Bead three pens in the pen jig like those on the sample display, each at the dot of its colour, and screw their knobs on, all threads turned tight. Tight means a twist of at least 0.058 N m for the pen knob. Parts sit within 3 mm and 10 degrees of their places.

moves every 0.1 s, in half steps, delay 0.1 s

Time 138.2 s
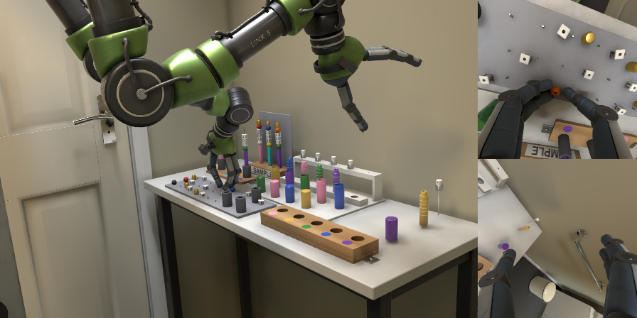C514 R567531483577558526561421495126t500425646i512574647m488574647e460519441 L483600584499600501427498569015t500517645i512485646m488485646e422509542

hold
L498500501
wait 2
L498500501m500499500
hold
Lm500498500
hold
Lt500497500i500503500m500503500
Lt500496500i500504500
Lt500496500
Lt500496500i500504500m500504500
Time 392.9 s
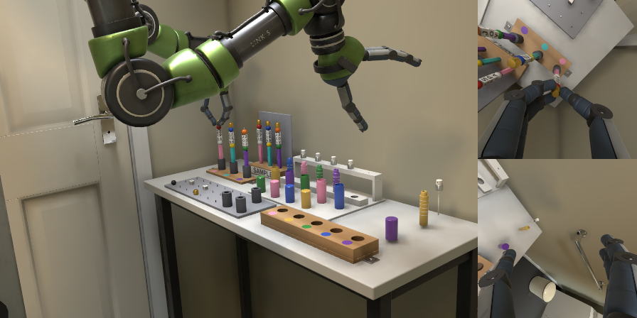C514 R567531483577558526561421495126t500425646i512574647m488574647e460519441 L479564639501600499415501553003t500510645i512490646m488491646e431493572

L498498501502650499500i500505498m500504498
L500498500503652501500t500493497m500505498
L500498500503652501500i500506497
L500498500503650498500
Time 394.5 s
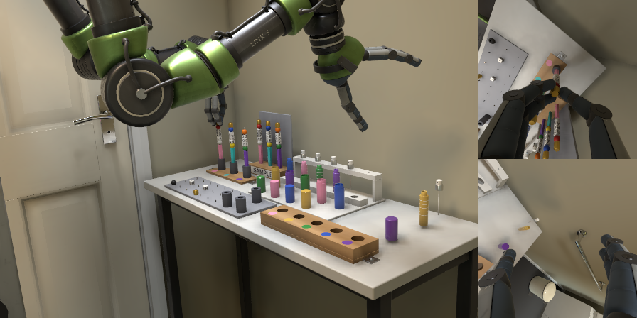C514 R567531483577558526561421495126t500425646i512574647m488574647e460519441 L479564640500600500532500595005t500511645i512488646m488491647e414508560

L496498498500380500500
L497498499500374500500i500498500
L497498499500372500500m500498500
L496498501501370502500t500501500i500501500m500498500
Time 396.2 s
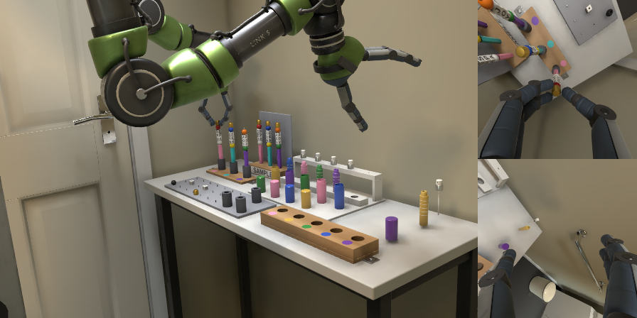C514 R567531483577558526561421495126t500425646i512574647m488574647e460519441 L478564639500600500400500509012t500515646i512486646m488486647e437482579

L497498495500506500500t500495500i500504500m500505500
L498498497502510499500t500500499i500499500m500505500
L496498498502532499500t500501500m500505500
L498498501502560499500t500498499i500501499m500501499
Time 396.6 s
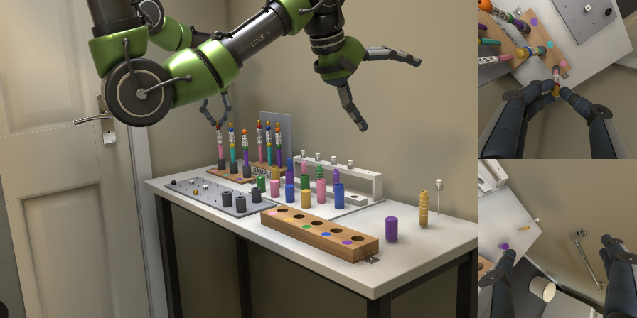C514 R567531483577558526561421495126t500425646i512574647m488574647e460519441 L478564639500600500401500512005t500512646i512488647m488491647e436483579

L501498502500596500500t500494499i500505499m500502499
L501498502500624500500t500492497i500506498m500503498
L501498502500642500500t500494498i500505499m500503499
L500498500502650499500i500505498m500503498
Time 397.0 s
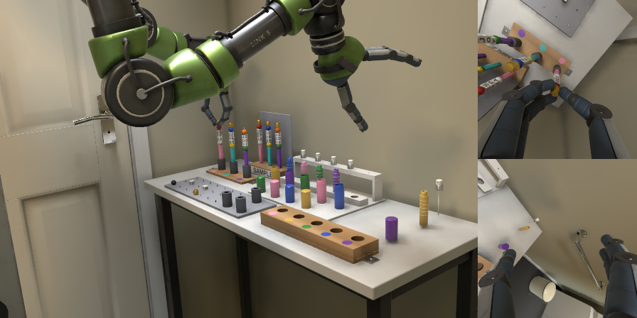C514 R567531483577558526561421495126t500425646i512574647m488574647e460519441 L479564639501600499421501561002t500510645i512488646m488493646e428496569

L499498498502652499500t500495498i500506498m500504498
L499498498502652499500t500494497i500507497
L500498500503650498500t500493497i500508497
L501496502503642498500
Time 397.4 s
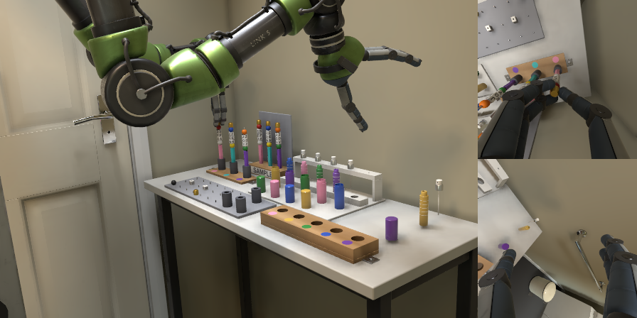C514 R567531483577558526561421495126t500425646i512574647m488574647e460519441 L479564639500600498494502600000t500509645i512488646m488495645e417506561

L501496502505604497500
L499496503503558498500
hold
hold
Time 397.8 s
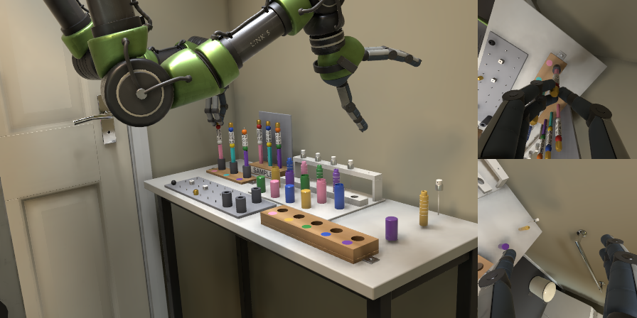C514 R567531483577558526561421495126t500425646i512574647m488574647e460519441 L480564640500600500548500588000t500509644i512488646m488495645e413508560

L499498498
hold
L498498497500492500500t500497499i500504499m500501500
L496498498500474500500t500499500i500501500m500501500
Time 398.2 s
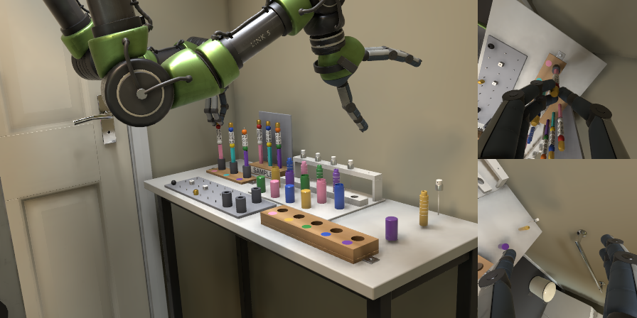C514 R567531483577558526561421495126t500425646i512574647m488574647e460519441 L480564640500600500548500588000t500509644i512488646m488495645e413508560

L496498498500446500500t500501500i500499500m500499500
L494498499500414500500t500503500i500497500m500497500
L494498499500390500500t500503500i500497500m500496500
L496498498500378500500i500497500
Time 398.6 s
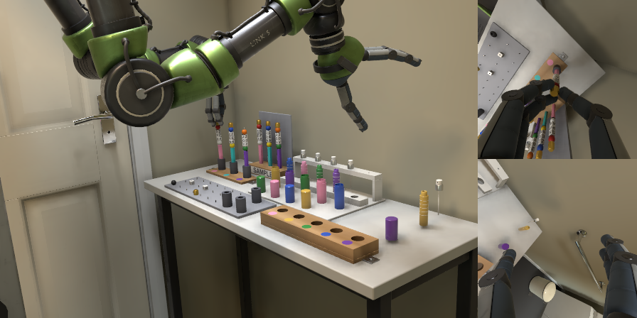C514 R567531483577558526561421495126t500425646i512574647m488574647e460519441 L479564639500600499526501597003t500511645i512487647m488494646e415508560

L497496499501372502500
L497496499501372502500t500501500i500500499m500497500
L497496499501370502500t500502500i500501500m500496501
L496498498501370502500t500502500m500496501
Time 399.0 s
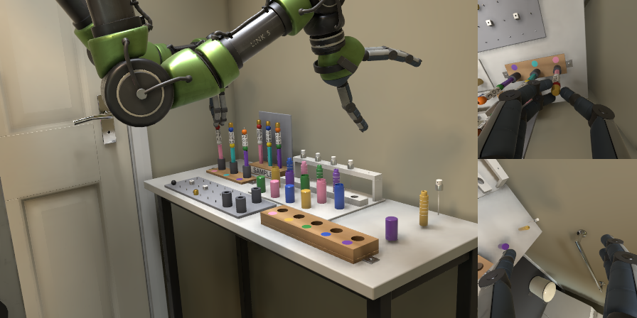C514 R567531483577558526561421495126t500425646i512574647m488574647e460519441 L479564639501600499450501587009t500513645i512485646m488490646e425500566

L495498496501370502500t500502500
L497496495500372500500m500498500
L495496496501390502500
L495494496501428502500m500499500
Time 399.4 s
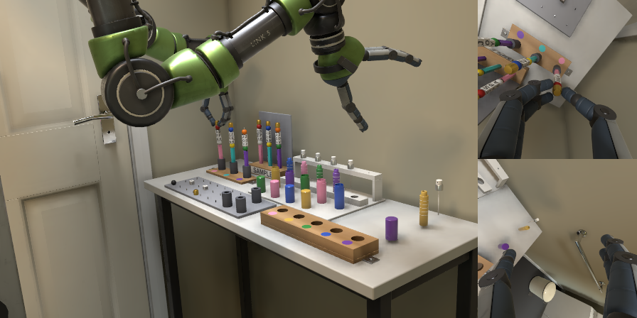C514 R567531483577558526561421495126t500425646i512574647m488574647e460519441 L479564639501600500405501532012t500515645i512485647m488486646e435487576

hold
hold
hold
hold
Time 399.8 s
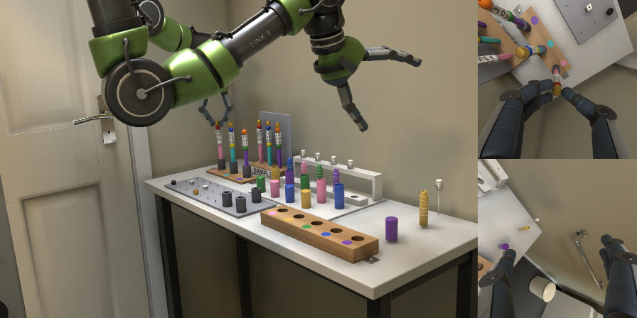C514 R567531483577558526561421495126t500425646i512574647m488574647e460519441 L478564639500600501400500509013t500515645i512485647m488486646e436483579

L498498497499502498500t500498500i500503500m500503500
L497498495499504498500t500496500i500505500m500504500
L495498496499506498500i500505500m500504500
L495498496500510500500t500496500i500505500m500504500
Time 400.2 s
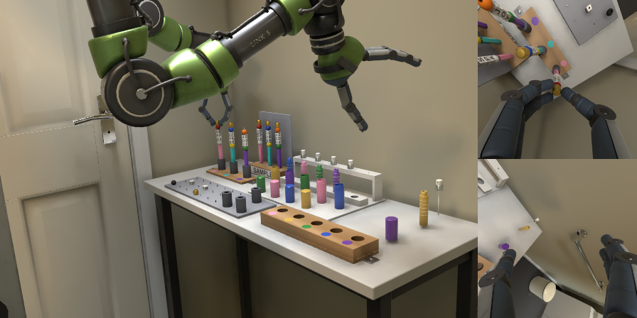C514 R567531483577558526561421495126t500425646i512574647m488574647e460519441 L478564639500600500401500510008t500513645i512488647m488488646e436484578

L497498499500532500500t500501500i500500499m500504500
L500500500500560500500i500500499m500504500
L501500502500596500500m500505500
L502498503502624499500t500497499i500503499m500500499
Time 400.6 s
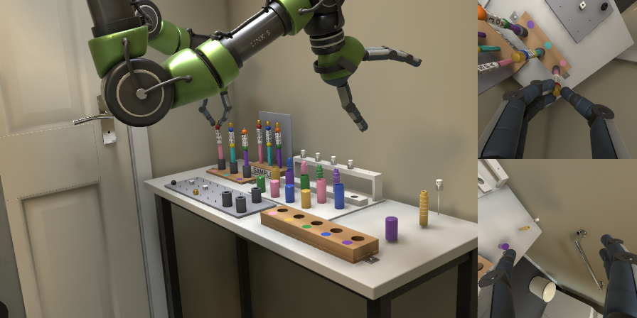C514 R567531483577558526561421495126t500425646i512574647m488574647e460519441 L478564639501600499405501530006t500514645i512488647m488493646e433490574

L501498502502642499500t500493498i500506499m500502499
L500498500502648499500t500490497i500508498m500503498
L500498500503650501500t500492497i500508497m500504498
L500496500503652501500i500508497m500505498
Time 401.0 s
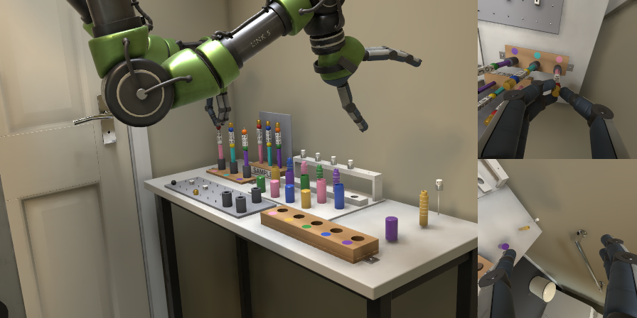C514 R567531483577558526561421495126t500425646i512574647m488574647e460519441 L479564639501600498453502588002t500510645i512489647m488494646e423502564

L500496500503650498500
L500496500503642498500i500509497m500502499
L501496502503604498500
L499496503503560498500
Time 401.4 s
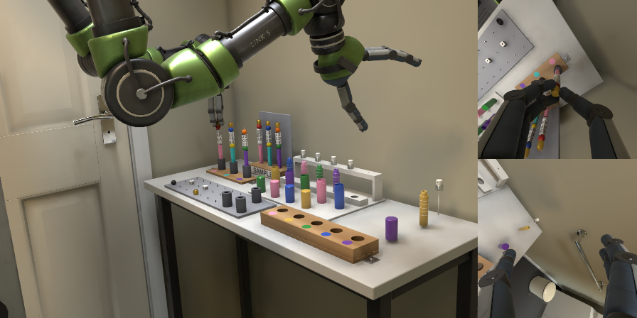C514 R567531483577558526561421495126t500425646i512574647m488574647e460519441 L479564639499600499533501594000t500510645i512489647m488497645e414508560

Lt500495498i500508497m500500501
Lt500496499i500507497m500499501
hold
L499498498
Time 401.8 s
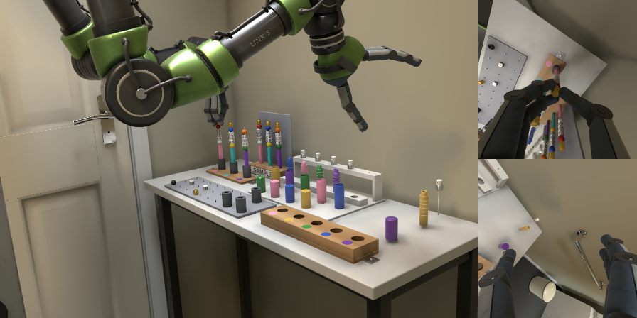C514 R567531483577558526561421495126t500425646i512574647m488574647e460519441 L480564640500600500549500587001t500511645i512489647m488496645e413508560

L499498498500492500500t500497499i500504499
L497498499500472500500t500499500i500501500
L496498498500446500500t500501500i500499500m500499500
L494498499499414498500t500503500i500497500m500497500
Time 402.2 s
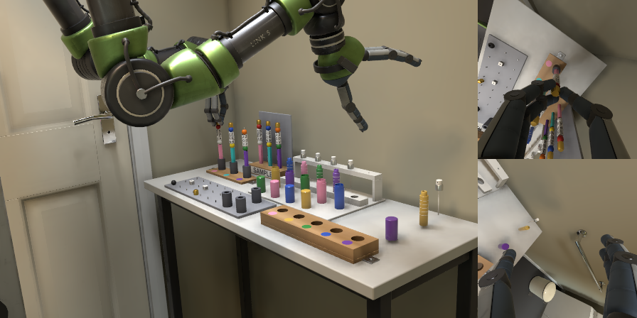C514 R567531483577558526561421495126t500425646i512574647m488574647e460519441 L479564640500600500542500591002t500511646i512489647m488496645e414508560

L496498498500392500500t500504499i500496499m500495500
L496498498500378500500m500496500
L497498499501372502500t500501500m500497500
L497498499501370502500m500495500
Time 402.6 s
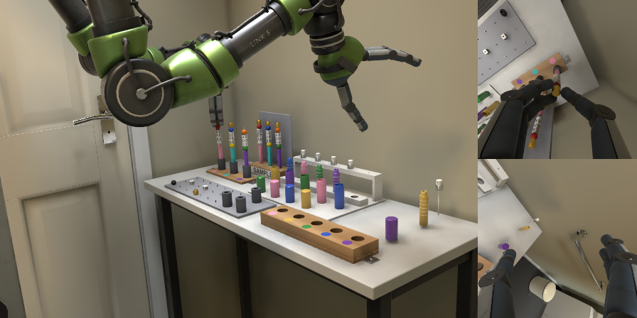C514 R567531483577558526561421495126t500425646i512574647m488574647e460519441 L479564639500600499493501600008t500514645i512486647m488492645e418505561

L496498501501370502500t500500501i500501500m500495501
L496496498501370502500t500501500i500501500m500495501
L495496496501370502500t500501500
L497496495500372500500
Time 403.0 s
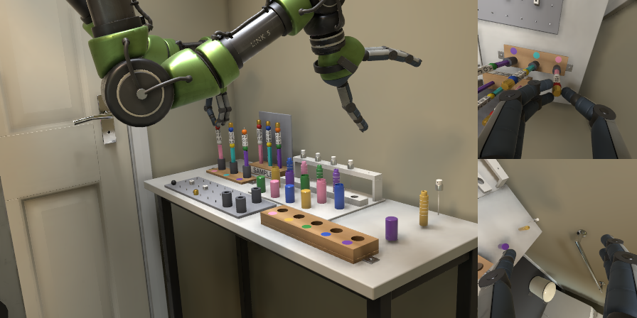C514 R567531483577558526561421495126t500425646i512574647m488574647e460519441 L479564639501600500422501563012t500515645i512485646m488487646e430494571

L495496496501390502500
L493496497499428503500
hold
L496496498
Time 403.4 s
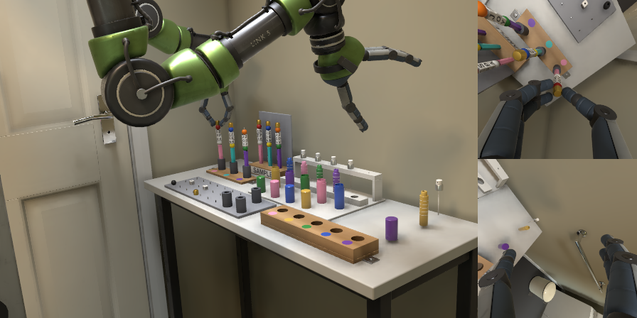C514 R567531483577558526561421495126t500425646i512574647m488574647e460519441 L479564639500600500401500514013t500515645i512486646m488486646e436484578

hold
hold
hold
hold
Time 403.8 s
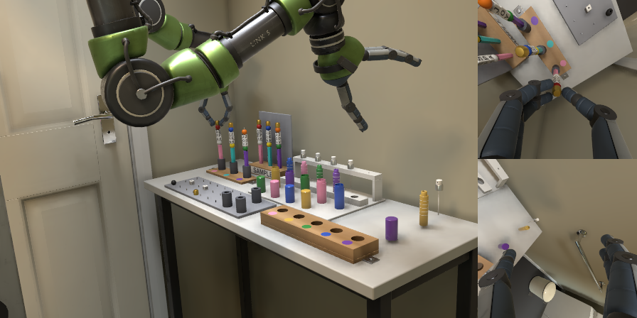C514 R567531483577558526561421495126t500425646i512574647m488574647e460519441 L478564639500600500400500509013t500515645i512486646m488486646e437481580

hold
L495498496
L494498494501500497500
L493498493
hold
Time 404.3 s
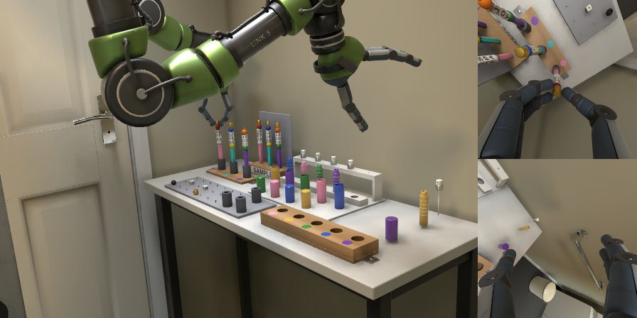C514 R567531483577558526561421495126t500425646i512574647m488574647e460519441 L478564639500600500400500509013t500515645i512486646m488486646e437482579

hold
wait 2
Lt500495500i500504500m500504500
hold
Li500505500m500504500
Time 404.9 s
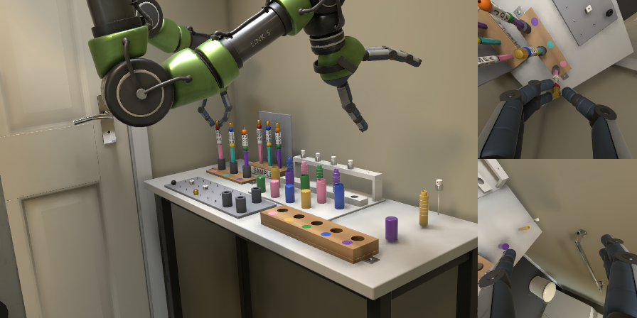C514 R567531483577558526561421495126t500425646i512574647m488574647e460519441 L478564639501600500400501509009t500514645i512487646m488487646e436484578

Li500505500m500504500
Lt500501500i500505500m500499500
Lt500497499i500501499m500501499
Lt500492497i500503498m500505498
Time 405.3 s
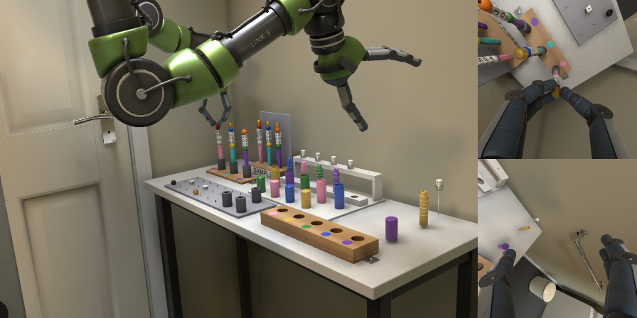C514 R567531483577558526561421495126t500425646i512574647m488574647e460519441 L478564639501600500400501509006t500513646i512491647m488489647e436484578

Lt500489495i500504497m500507497
L497496499500502500500t500492497m500506498
L498496501500508500500t500493497i500506498m500506498
L500496500500526500500
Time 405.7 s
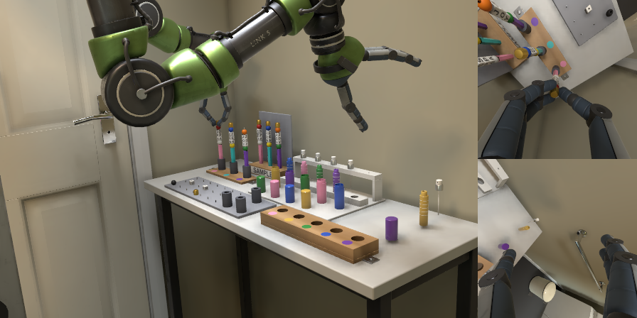C514 R567531483577558526561421495126t500425646i512574647m488574647e460519441 L478564639501600500400501510002t500509644i512490646m488490646e436484578

L503498501500552500500t500493497
L502498499501574502500
L501498502503586501500
L498498501503590501500
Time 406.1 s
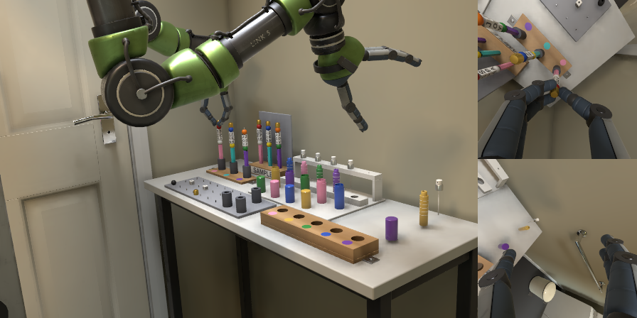C514 R567531483577558526561421495126t500425646i512574647m488574647e460519441 L479564639500600499407501538001t500509645i512490646m488491646e432491573

L498498501502592499500t500492497i500507497
L500496500500592500500i500508497m500505498
L500498500500592500500t500491496
L500498500502592499500m500506498
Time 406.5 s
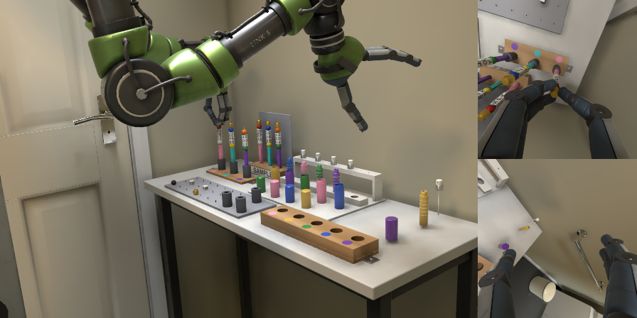C514 R567531483577558526561421495126t500425646i512574647m488574647e460519441 L479564640500600499433501574001t500509645i512490646m488492646e427497568

L499498498502592499500
L499496498502592499500t500491496i500509497
L499496498502590499500
L500496500502576499500t500490495i500510496
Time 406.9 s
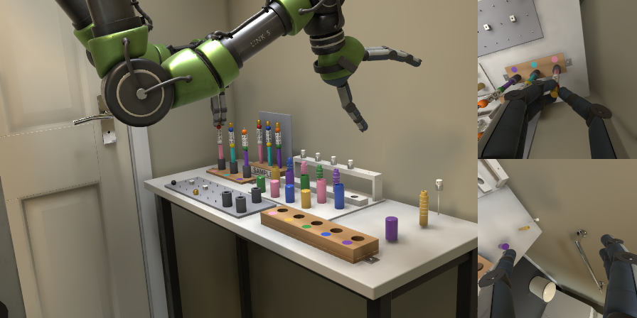C514 R567531483577558526561421495126t500425646i512574647m488574647e460519441 L479564640500600499479501598000t500509644i512490646m488492646e420504563

L499498498502548499500t500489495
L499498498m500506497
hold
hold
